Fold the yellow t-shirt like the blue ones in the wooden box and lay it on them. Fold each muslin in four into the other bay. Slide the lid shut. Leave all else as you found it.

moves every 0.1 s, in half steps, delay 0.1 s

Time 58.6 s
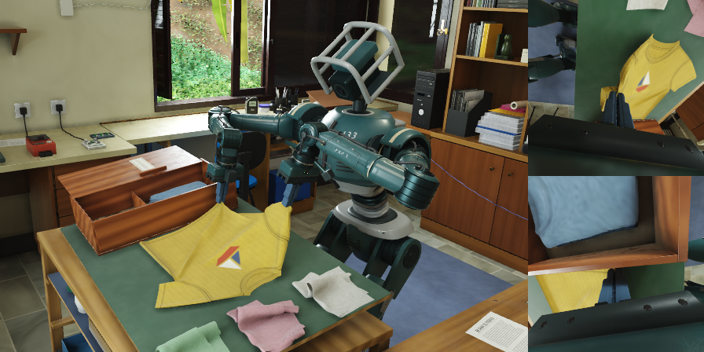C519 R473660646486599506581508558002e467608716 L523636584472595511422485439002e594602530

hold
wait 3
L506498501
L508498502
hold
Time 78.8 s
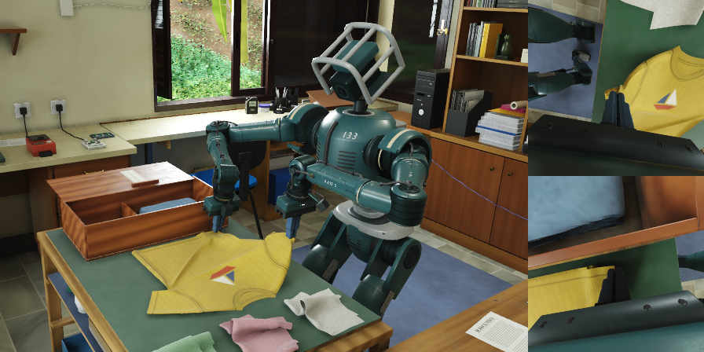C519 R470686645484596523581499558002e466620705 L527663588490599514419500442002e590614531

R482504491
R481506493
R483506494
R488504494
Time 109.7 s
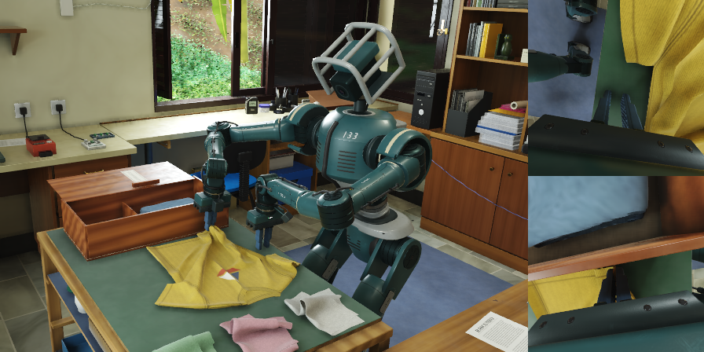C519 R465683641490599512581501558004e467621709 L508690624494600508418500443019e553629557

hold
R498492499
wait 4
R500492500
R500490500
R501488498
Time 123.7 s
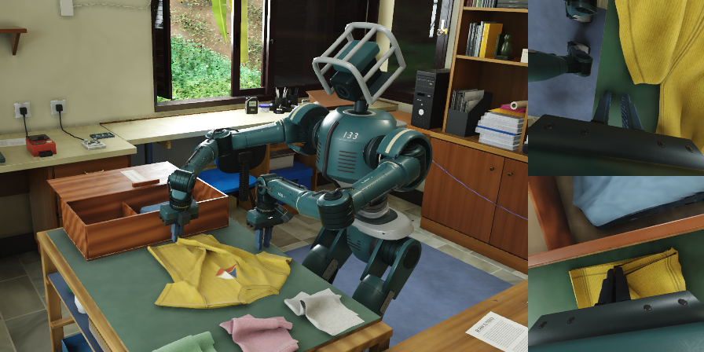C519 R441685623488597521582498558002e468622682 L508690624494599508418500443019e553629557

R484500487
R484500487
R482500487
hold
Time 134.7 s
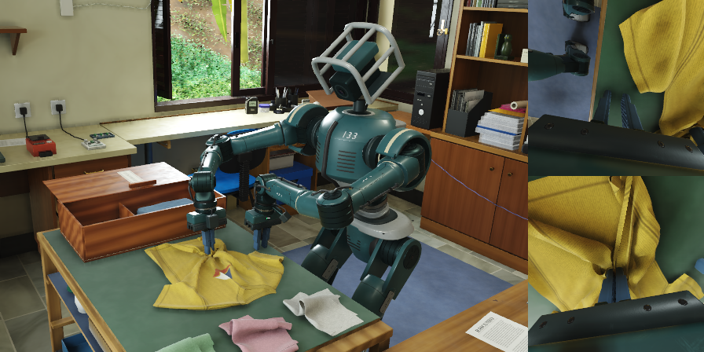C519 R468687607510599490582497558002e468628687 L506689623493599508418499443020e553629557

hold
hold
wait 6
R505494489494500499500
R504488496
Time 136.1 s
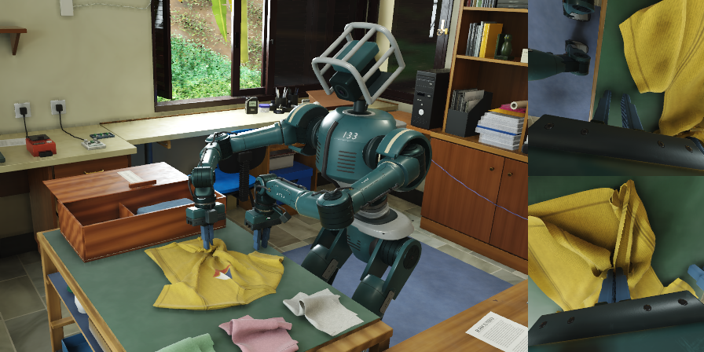C519 R468683610509599488582499557002e467626692 L506689623493599508418499443020e553629557

R495472533502500505500
R494474535504500504500
R492474538505500503500
R491476540507500504500
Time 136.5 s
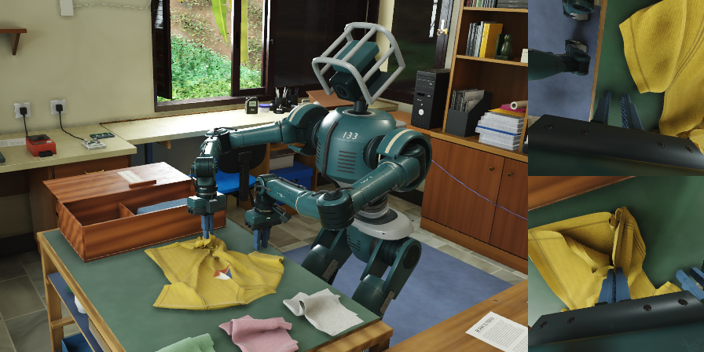C519 R466677618505599491582501557002e466623699 L506689623493599508418499443020e553629557

R493478541510500507500
R491478540512500508500
R490478542512500508500
R490480542512500506500
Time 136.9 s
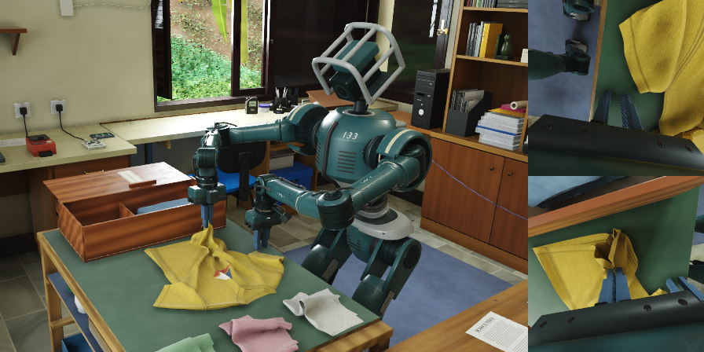C519 R464672626500600497582502557002e466619703 L506689623493599508418499443020e553629557

R491482540512500506500
R491484536512500508500
R493488528510500507500e499482506
R495490520508500506500
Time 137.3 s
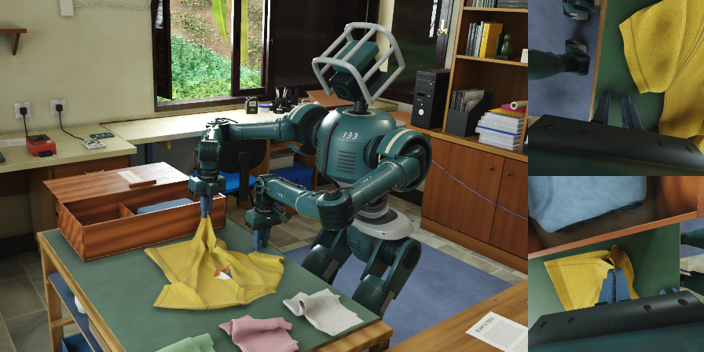C519 R463668635494600506582501558002e466616706 L506689623493599508418499442020e553629557

R497496510
hold
hold
hold
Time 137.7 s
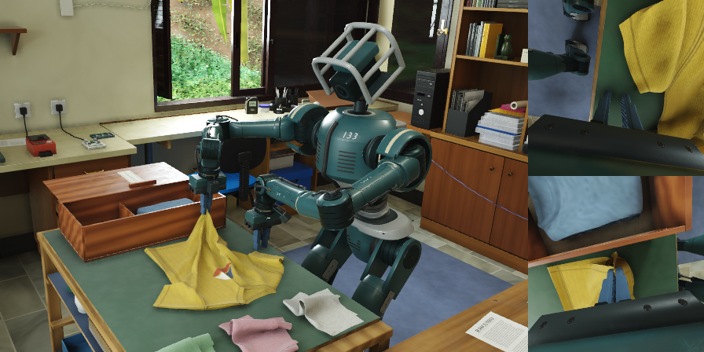C519 R462668636492599508582501558002e466615707 L506689623493599508418499442020e553629557

hold
hold
R500498500
hold
hold
R500500500
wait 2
R500496500
R500490500
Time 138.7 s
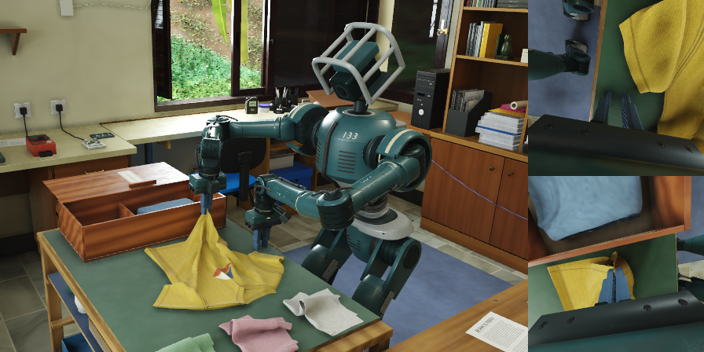C519 R462667636492599508582501558002e466615707 L506689623493599508418499443020e553629557

R500488500
R498488499
R498488499
R500486500
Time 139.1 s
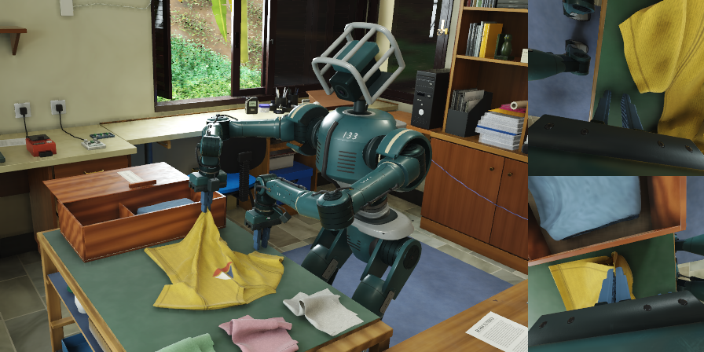C519 R462665636492599508582501558002e466614707 L506689623493599508418499443020e553629557

R500486500
R500486500
R500484500
R500484500
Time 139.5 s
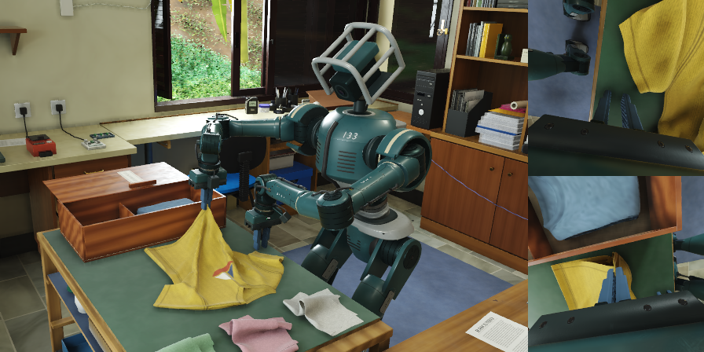C519 R463663636493599508582501558002e466614707 L506689623493599508418499443020e553629557

R498484499
R498484499
R500486500
hold
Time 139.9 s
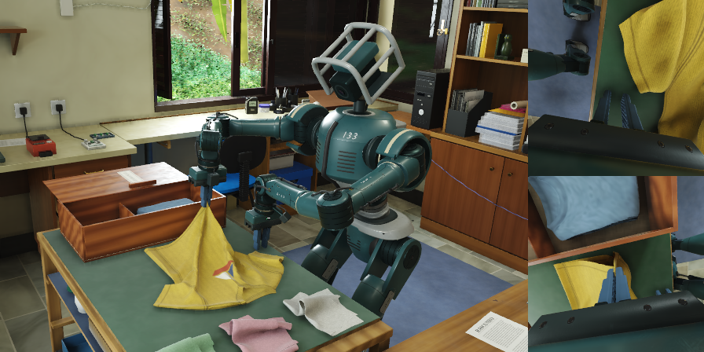C519 R462661637493599508582501558002e466613707 L506689623493599508418499443020e553629557

hold
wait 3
R500490500
R501484498
R501482498
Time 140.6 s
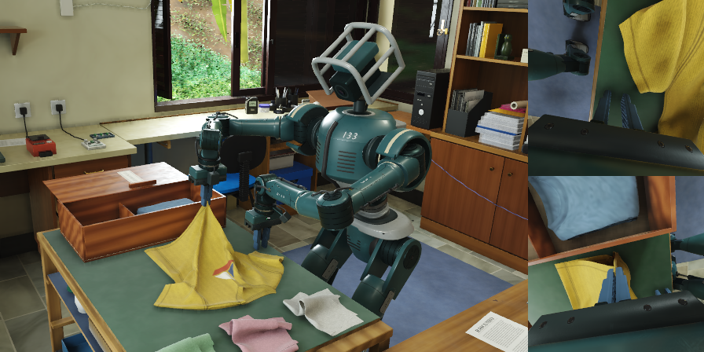C519 R462660637493599508582501558002e466613707 L506689623493599508418499443020e553629557

R501480498
R500480500
R500480500
R501482498
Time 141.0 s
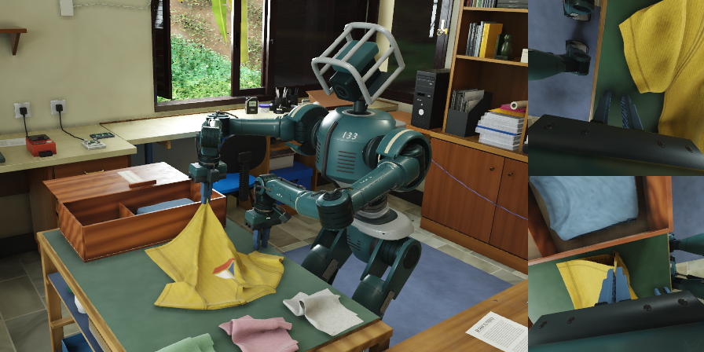C519 R462658637493599509582501558002e466612706 L506689623493599508418499443020e553629557

hold
R501486498
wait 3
R501484498
R501480498
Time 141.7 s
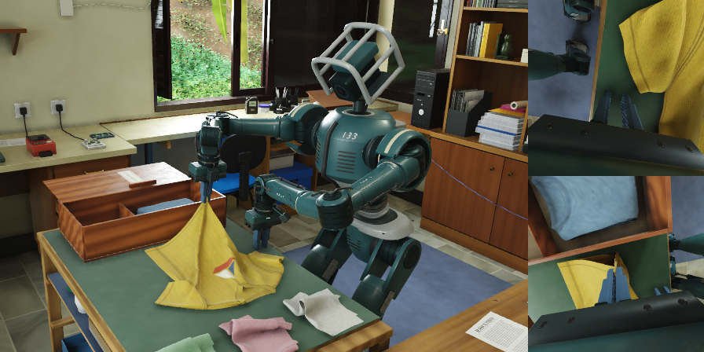C519 R462658637493599508582501558002e466612706 L506689623493599508418499443020e553629557

R503478499
R503476499
hold
hold
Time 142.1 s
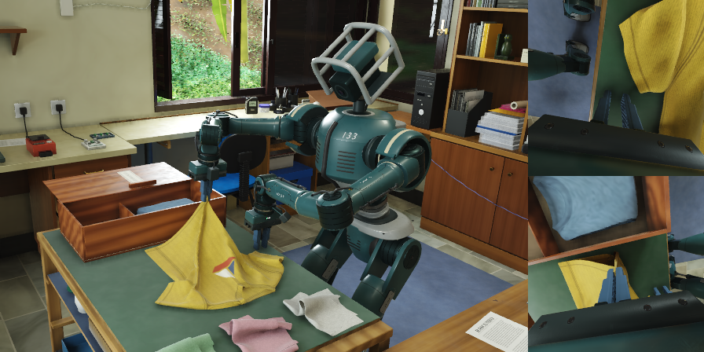C519 R462656637493599509582501558002e466611706 L506689623493599508418499443020e553629557

hold
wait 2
R501480498
R501476498
R504474497
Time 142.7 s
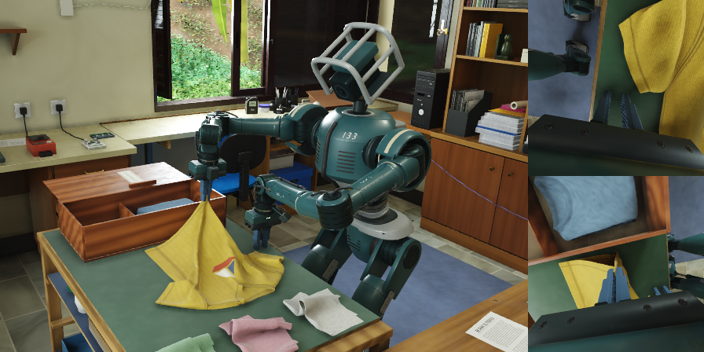C519 R462656637493599509582501558002e466611706 L506689623493599508418499443020e553629557

R504474497
hold
hold
hold
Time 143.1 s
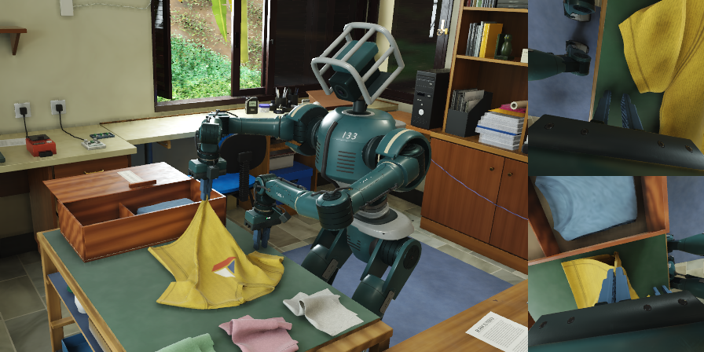C519 R462655637493599509582501558002e466611706 L506689623494599508418499443020e553629557

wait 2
R502472496
R502468496
hold
R504472497
L511522505
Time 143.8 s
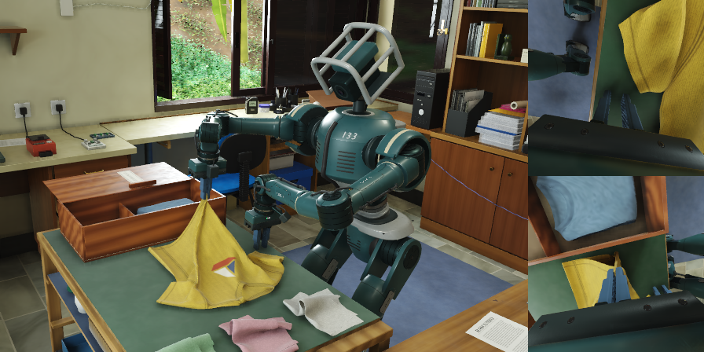C519 R462655637493599509582500558002e466610706 L506689623494599508418499443020e553629557

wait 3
R502468496
R502464496
hold
hold
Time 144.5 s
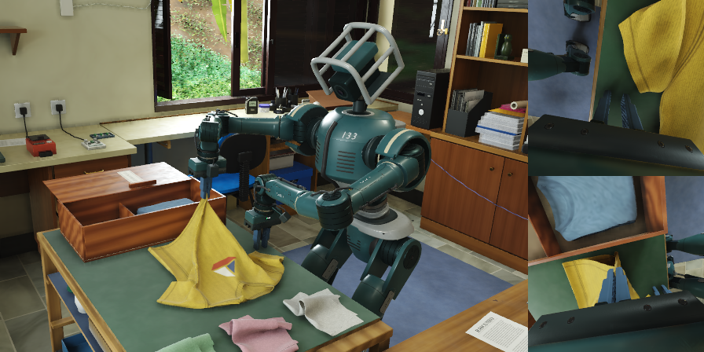C519 R462654637493599509582500558002e466610706 L506689623494599508418499443020e553629557

hold
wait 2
R504464496e500478496
R504462496e501470498
hold
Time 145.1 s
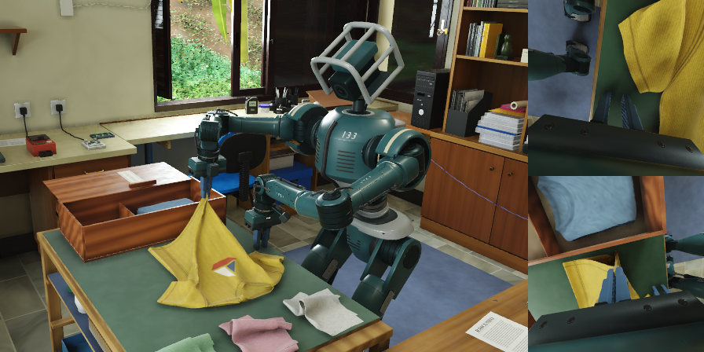C519 R462653637493599509582500558002e466608706 L506690623494599508418499443020e553629557

R502466496
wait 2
R503466495 L511520505
L511522505
hold
R503464495
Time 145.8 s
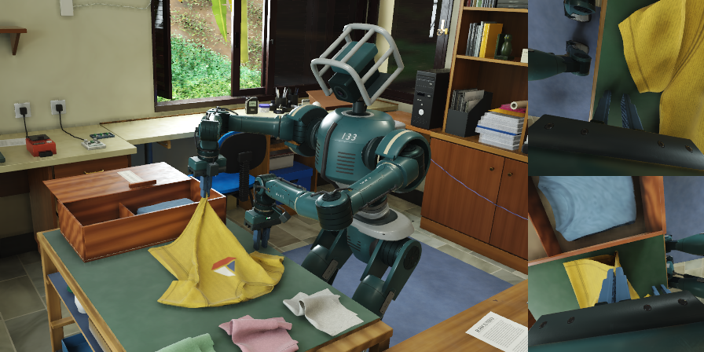C519 R462653637493599509582500558002e466608706 L506690623494599508418499443020e553629557

R503460495
hold
R503462495
hold
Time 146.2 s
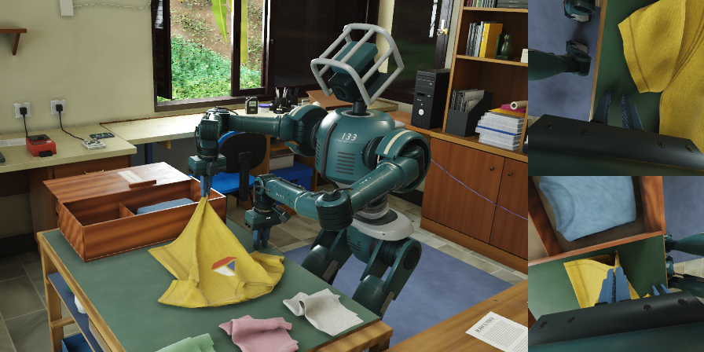C519 R462653637493599509582500558002e466608706 L506690623494599508418500443020e553629557

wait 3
R504458496
R504456496
R503456495
hold
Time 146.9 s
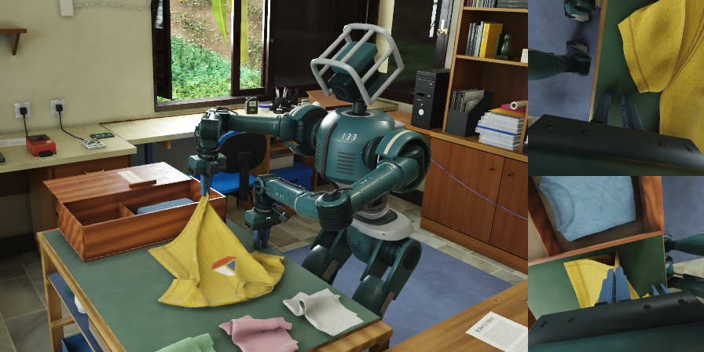C519 R462652637493599510582500558002e466607706 L506690623494599508418500443020e553629557

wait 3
R503456495
R503452495e501472494
Re501472498
hold
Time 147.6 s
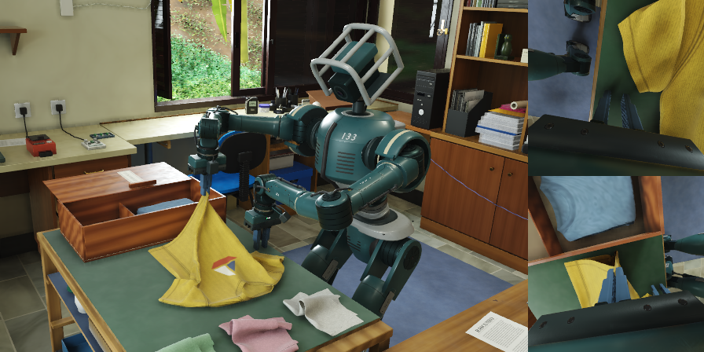C519 R462652637494599510582500558002e466607706 L506690623494600508418500443020e553629557

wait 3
L511520505
hold
hold
L511522505
L511524505
L511528505
hold
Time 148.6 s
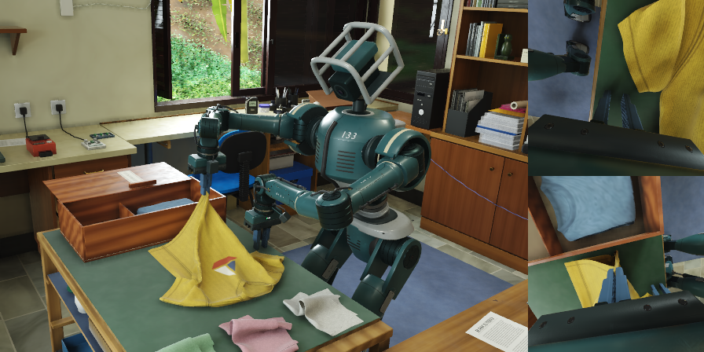C519 R462651637494599509582500558002e466606707 L506690623494599508418500443020e553629557

L511530505
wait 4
R503452495
R503448495
hold
R504426493
